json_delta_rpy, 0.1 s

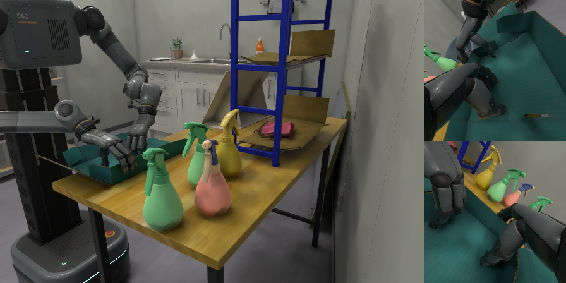R 540 -76 32, 26 6 -96, 95 17 27, 93, tips 17 -8 123, 29 101 125, 6 102 125, -18 102 121. L 477 65 18, 1 0 -100, -34 94 0, 54, tips 17 -11 123, 27 -84 124, 6 -80 124, -16 -82 121. Base. Camera 1250 -614 413, -53 78 -34, 83 56 -1

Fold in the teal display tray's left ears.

{"right": {"grip": 0.81}, "left": {"position": {"x": 0.0, "y": 0.0, "z": 6.0}, "grip": 0.40, "thumb": {"thumb_x": 0.0, "thumb_y": 1.0, "thumb_z": 1.0}, "index": {"index_x": 0.1, "index_y": -1.8, "index_z": 0.8}}}
